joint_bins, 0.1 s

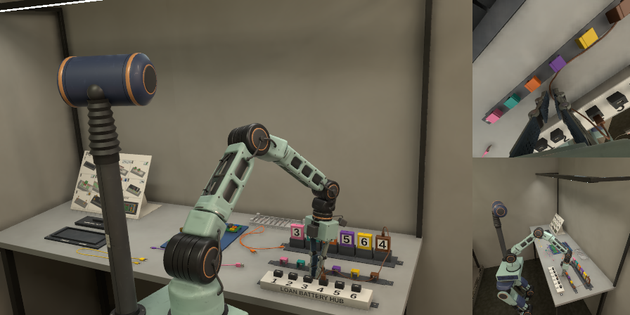R joints -10 47 -22 88 20 59 -6, 540 -32 872, -17 4 -98, -22 -98 -1, 14. Torso joints 359. Base. Camera -668 -750 1644, 74 63 -26, 64 -77 -6

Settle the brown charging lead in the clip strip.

128 128 128 128 128 128 128 26 128 128 128 128
